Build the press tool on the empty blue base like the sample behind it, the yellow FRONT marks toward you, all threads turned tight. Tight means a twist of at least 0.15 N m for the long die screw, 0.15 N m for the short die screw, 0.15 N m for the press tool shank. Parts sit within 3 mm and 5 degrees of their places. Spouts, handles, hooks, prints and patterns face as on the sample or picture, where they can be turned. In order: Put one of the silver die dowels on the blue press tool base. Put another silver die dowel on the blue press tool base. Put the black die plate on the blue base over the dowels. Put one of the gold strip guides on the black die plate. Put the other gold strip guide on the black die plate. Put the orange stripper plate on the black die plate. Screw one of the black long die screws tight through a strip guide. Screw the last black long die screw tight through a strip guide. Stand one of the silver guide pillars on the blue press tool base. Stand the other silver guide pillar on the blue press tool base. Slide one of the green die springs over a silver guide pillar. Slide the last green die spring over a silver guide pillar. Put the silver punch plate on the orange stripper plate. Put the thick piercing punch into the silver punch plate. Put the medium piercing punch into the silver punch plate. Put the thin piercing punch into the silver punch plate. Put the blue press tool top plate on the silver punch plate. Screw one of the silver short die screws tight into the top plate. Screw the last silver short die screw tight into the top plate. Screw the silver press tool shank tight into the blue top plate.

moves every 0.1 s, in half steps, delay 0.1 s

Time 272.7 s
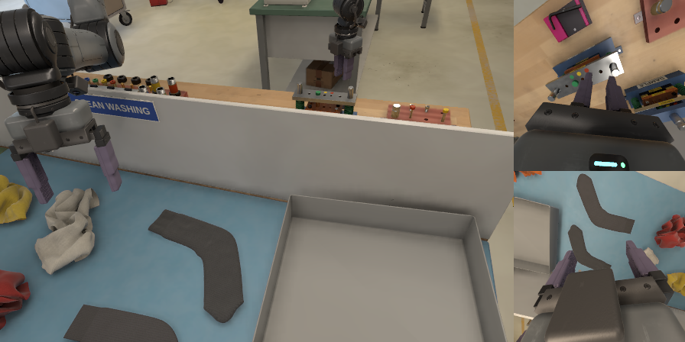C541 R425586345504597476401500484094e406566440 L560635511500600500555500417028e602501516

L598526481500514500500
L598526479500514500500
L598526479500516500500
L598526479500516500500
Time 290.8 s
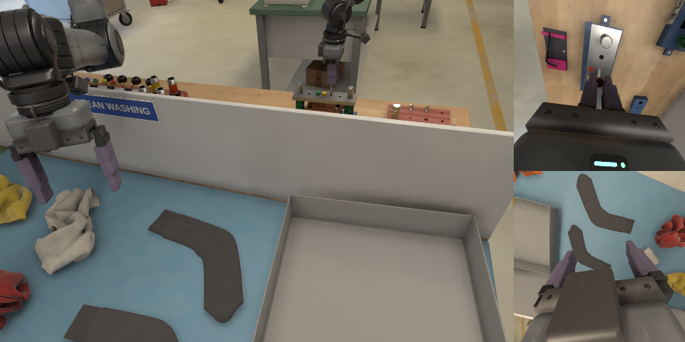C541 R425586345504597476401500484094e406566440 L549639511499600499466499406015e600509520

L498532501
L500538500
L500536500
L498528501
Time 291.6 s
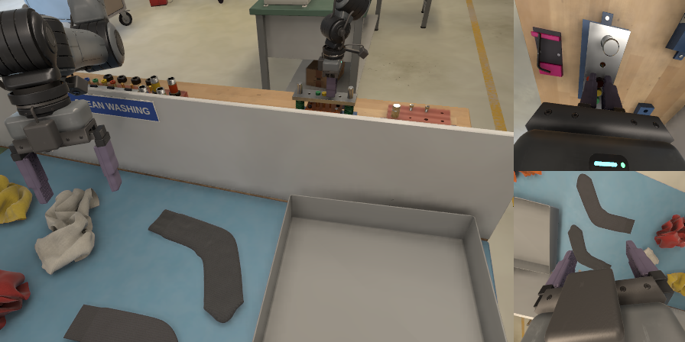C541 R425586345504597476401500484094e406566440 L549650511499600499466499406015e596519525

L500502500
hold
hold
L500500500
L500498500500500500510
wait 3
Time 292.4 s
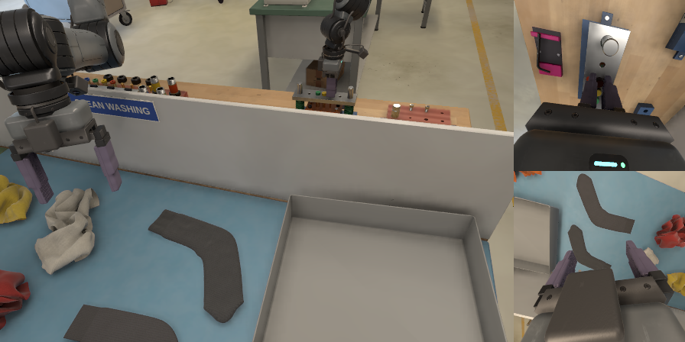C541 R425586345504597476401500484094e406566440 L549650511499600499466499406017e596519525

hold
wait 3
L500488500
L496476498
L480464491
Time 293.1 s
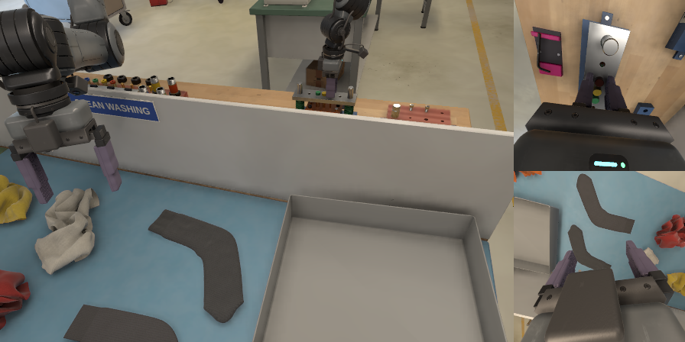C541 R425586345504597476401500484094e406566440 L549649511499600499466499406025e596518525

L458460482500500500540
L433478474500498500540
L417502466500498500540
L408518461502498499540e455584533
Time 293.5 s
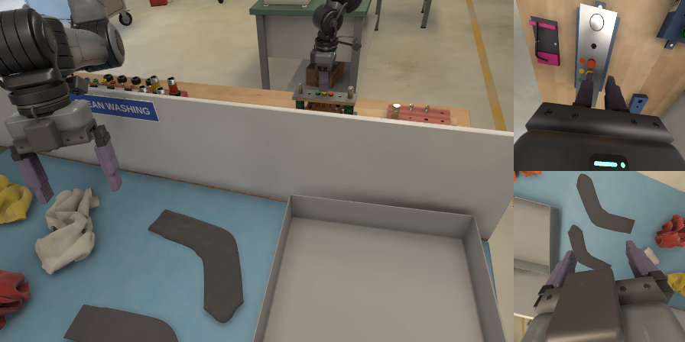C541 R425586345504597476401500484094e406566440 L540642508499600499467499406025e596518525

L408526461502498499540
L409530462502498499500
L411530461500498500500
L409528462500496500500
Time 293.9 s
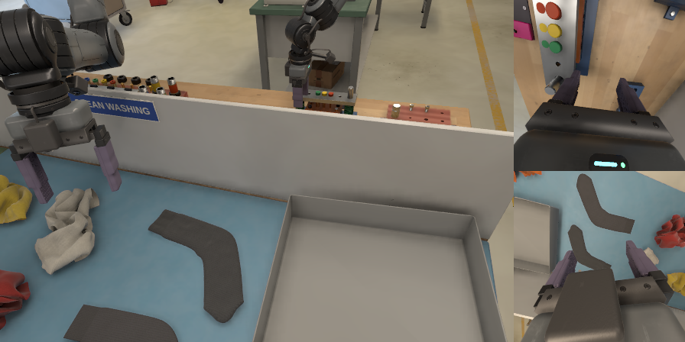C541 R425586345504597476401500484094e406566440 L520648499500600500468500405072e585538531

L409528462
L409528462500498500500
L409530462500498500500
L412530463
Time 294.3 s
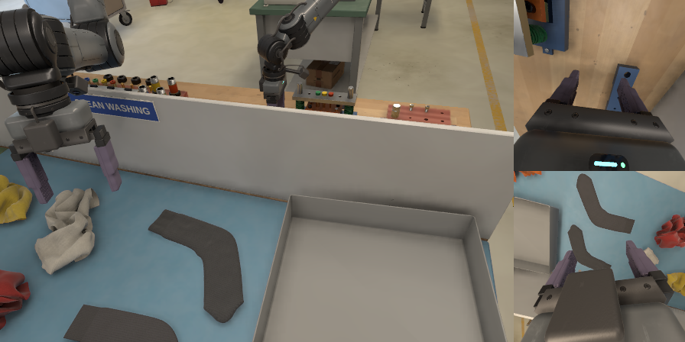C541 R425586345504597476401500484094e406566440 L500654491500600500470500405071e569555529

L413532464500498500500
L420536467
L431540471500498500500
L453538479
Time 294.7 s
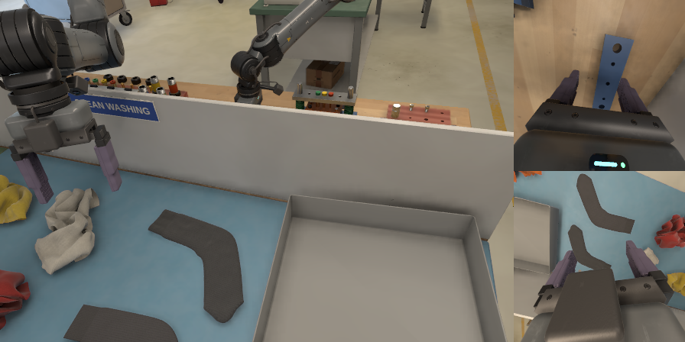C541 R425586345504597476401500484094e406566440 L481661483501600500471500404071e553568521

L470534488
L485526494
L493518498
L499512498
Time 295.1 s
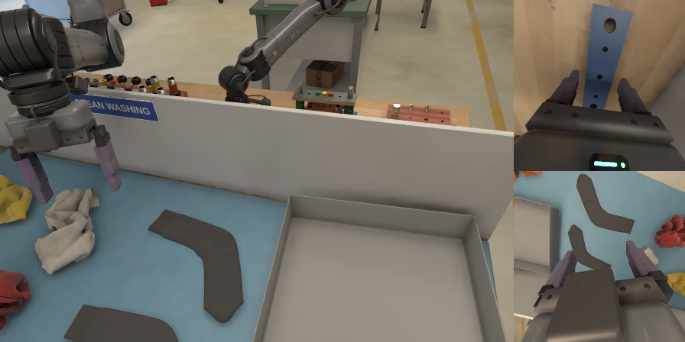C541 R425586345504597476401500484094e406566440 L473669479501600500472500404071e544573517

L500506500
hold
hold
hold
L500506500
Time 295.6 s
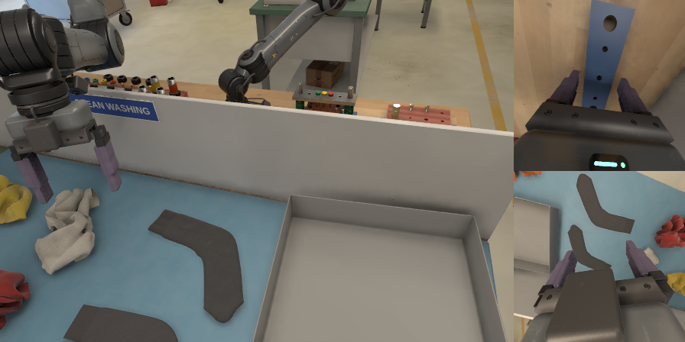C541 R425586345504597476401500484094e406566440 L473671479500600500472500404071e543573516

L500510500
L500510500498498501500
L500510500
L500512500
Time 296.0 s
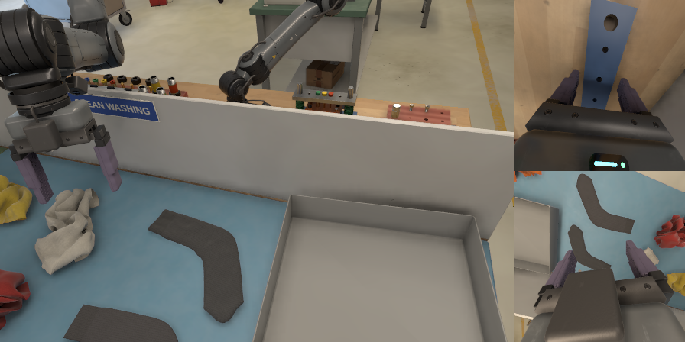C541 R425586345504597476401500484094e406566440 L473673479500600500473500404071e543573516

L499512498
L500512500
L500510500
L500510500
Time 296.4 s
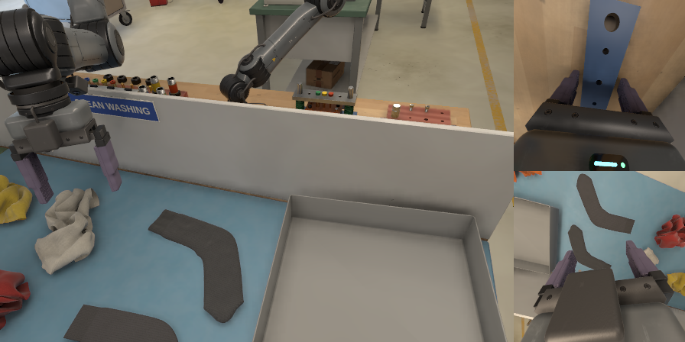C541 R425586345504597476401500484094e406566440 L473675479500600500473500404071e542573516

L500512500
L500510500
L500508500
hold
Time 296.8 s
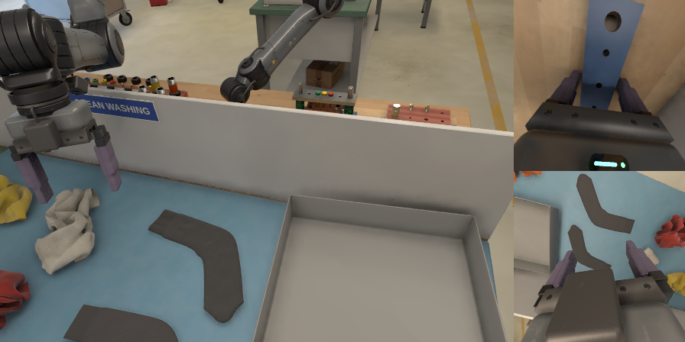C541 R425586345504597476401500484094e406566440 L473677479500600500473500404071e541574515

hold
L500500500500500500460
L500500500500500500460
L500500500500500500460
hold
L500500500500500500460
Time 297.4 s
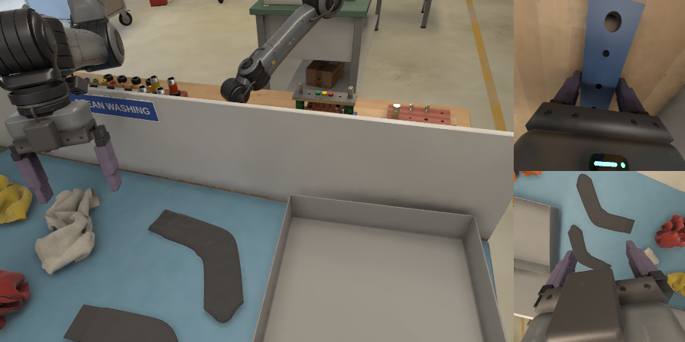C541 R425586345504597476401500484094e406566440 L473678479500600500473500404058e540574515

L500500500500500500490
L500500500500500500490
L500500500500500500490
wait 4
L504490502
L509476505
L526460513
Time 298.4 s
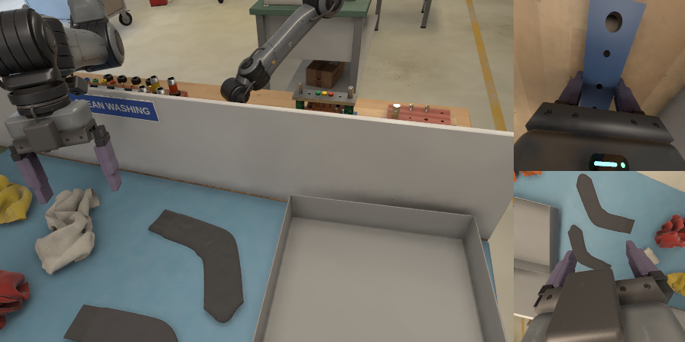C541 R425586345504597476401500484094e406566440 L473677480500600500472500404056e541574515

L545446521500502500500
L564442529
L573444534500502500500
L577448536500502500500
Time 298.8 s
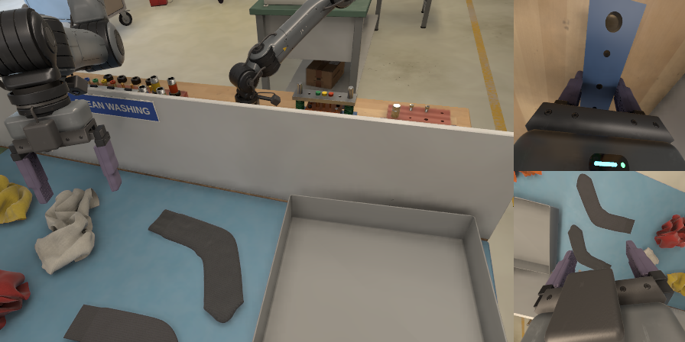C541 R425586345504597476401500484094e406566440 L482667484500600500472500404056e553568521

L578448538500502500500
L578446538500502500500e573436531
L579446539e571428525
L581446538500502500500e572422514
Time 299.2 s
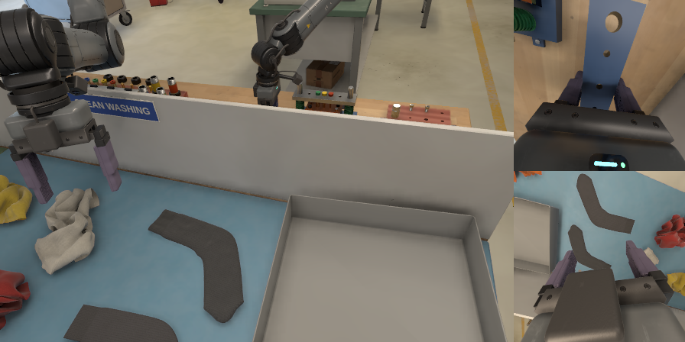C541 R425586345504597476401500484094e406566440 L500656492500600500470500405056e570555528

L583446537
L581446538500502500500
L579446539500504500500
L581448538
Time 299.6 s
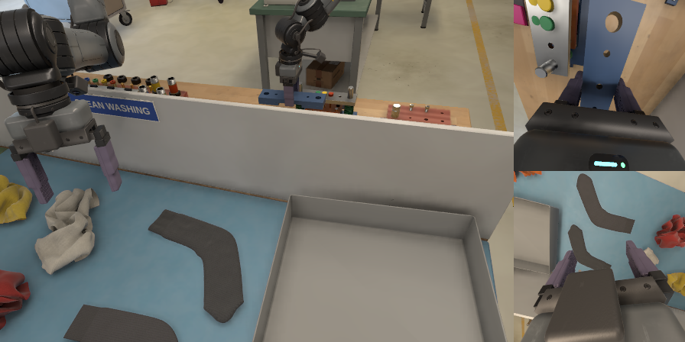C541 R425586345504597476401500484094e406566440 L517644501499600500469499405056e586537529

L581450538
L578462538499502498500
L571476535
L554498526502502499500
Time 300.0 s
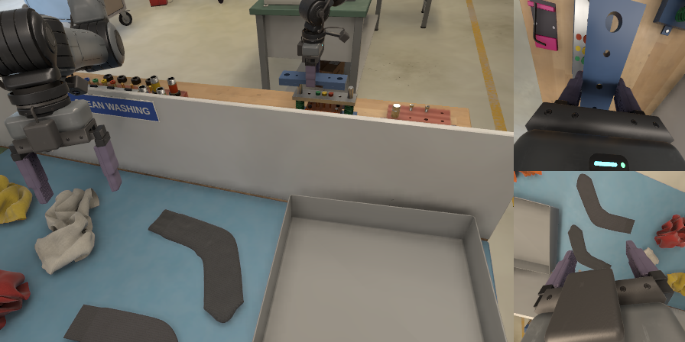C541 R425586345504597476401500484094e406566440 L535634509500600499467499406056e598515524

L535516515502502499500
L516520508
L507514505
L501508502
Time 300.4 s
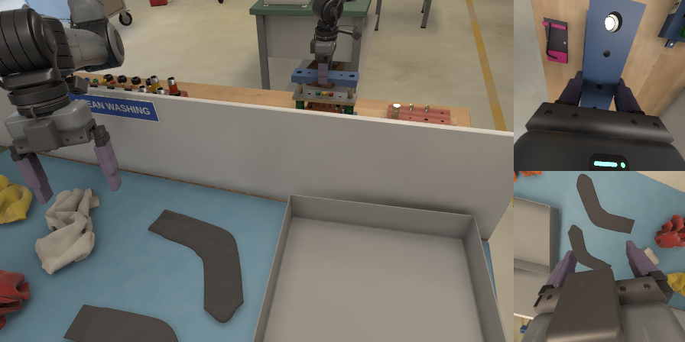C541 R425586345504597476401500484094e406566440 L543637513500600499466499406056e599511522

hold
L500498500
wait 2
L500502500
L500508500
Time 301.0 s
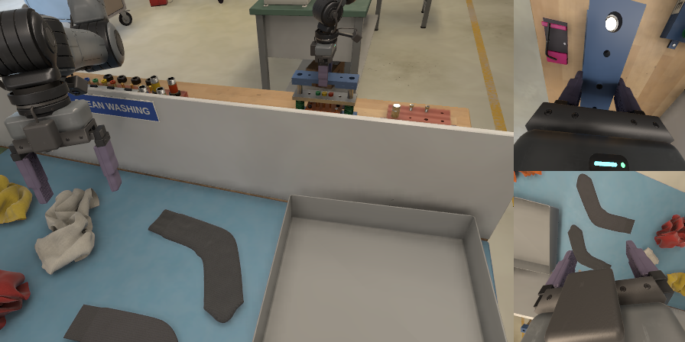C541 R425586345504597476401500484094e406566440 L543638513500600499466500406056e599512522

L502508499
L502506499
L502504499
hold
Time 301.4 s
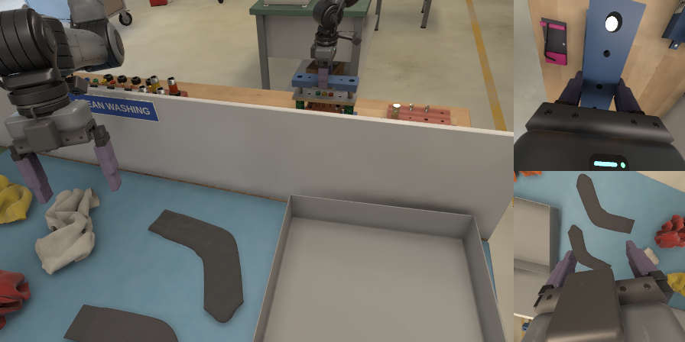C541 R425586345504597476401500484094e406566440 L544640513500600500466500406056e598514523

L500498500
hold
hold
hold
L500508500
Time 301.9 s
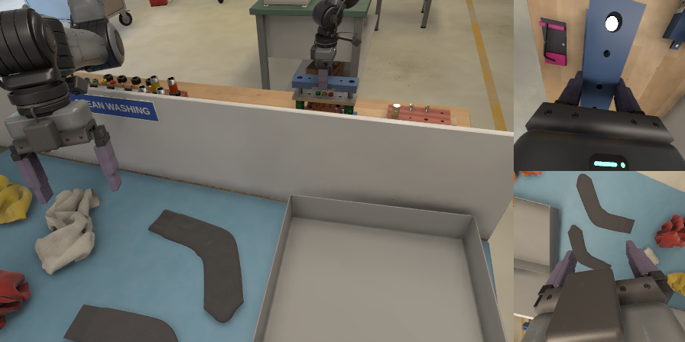C541 R425586345504597476401500484094e406566440 L544641513500600500466500406056e598514523

L500522500
L500528500
L500526500
L502520499
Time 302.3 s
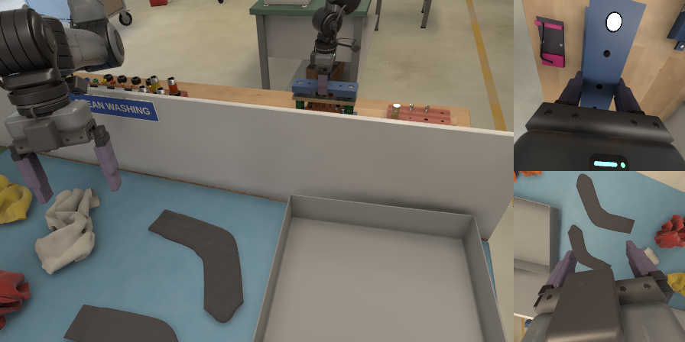C541 R425586345504597476401500484094e406566440 L543647513500600499466500406056e596518525

L500514500
L502508499
L500502500
hold
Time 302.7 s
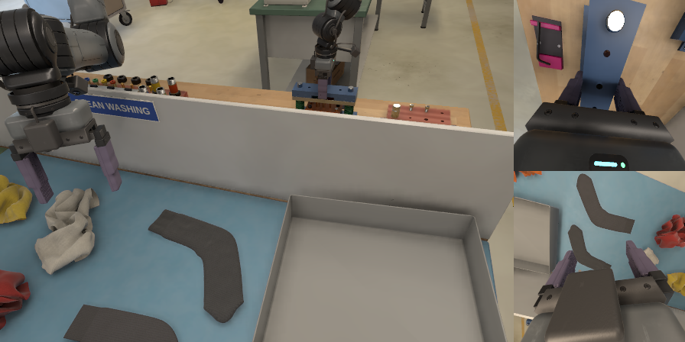C541 R425586345504597476401500484094e406566440 L543649513500600500466500406056e595521526

L500502500
hold
hold
L500500500
L500500500500500500510
L500500500500500500508
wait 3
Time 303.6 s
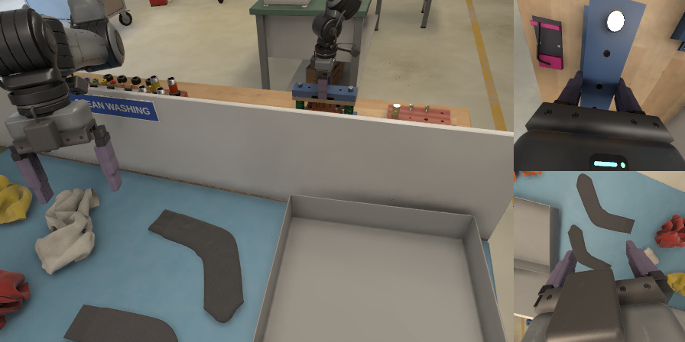C541 R425586345504597476401500484094e406566440 L543649513500600500466500406064e595521526

hold
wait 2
L500486500
L503472500
L510450500500494500500
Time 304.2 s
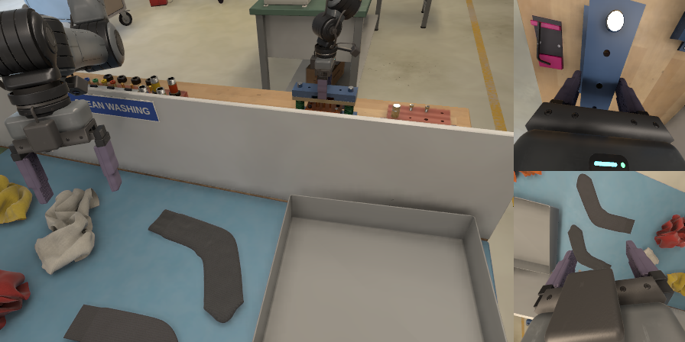C541 R425586345504597476401500484094e406566440 L543648513500600500466500406064e595520526

L523436500500486500461
L553450499500470500500
L580474501500454500500
L595498501500444500500
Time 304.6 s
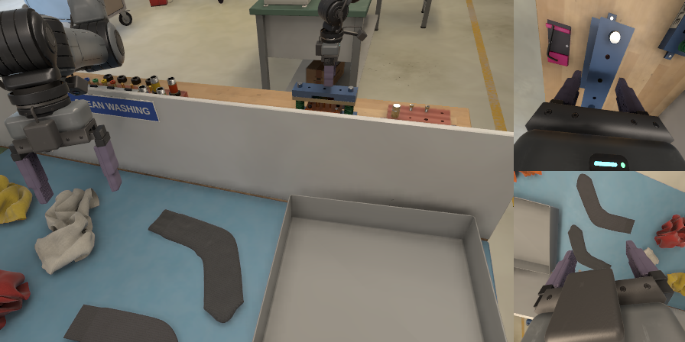C541 R425586345504597476401500484094e406566440 L549637513500600500478500403064e600508520

L602514503501440502500
L602524503500440500500
L602526503500440500500
L601526502500440500500
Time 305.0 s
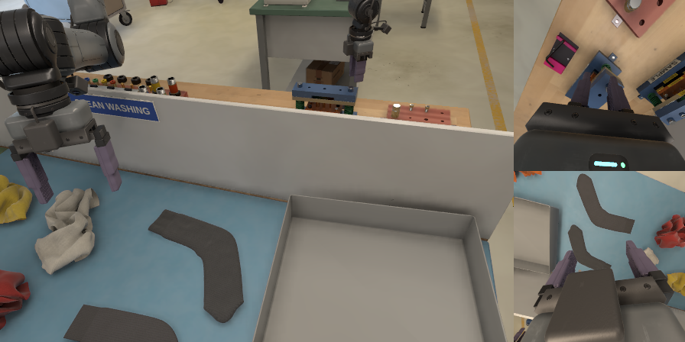C541 R425586345504597476401500484094e406566440 L571639514500600500522500402026e602499514

L605526501500438500500
L602528503500438500500
L601528502500440500500
L598532501502442499500
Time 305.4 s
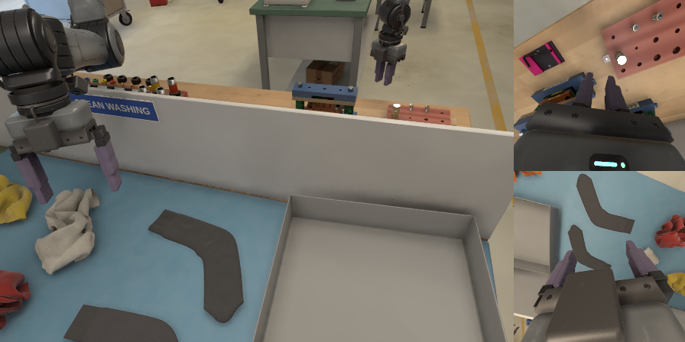C541 R425586345504597476401500484094e406566440 L594645514500600500563500423025e602500515

L591538502502446499500
L575550502500454500500
L561558500499464498500
L540554502499476498500
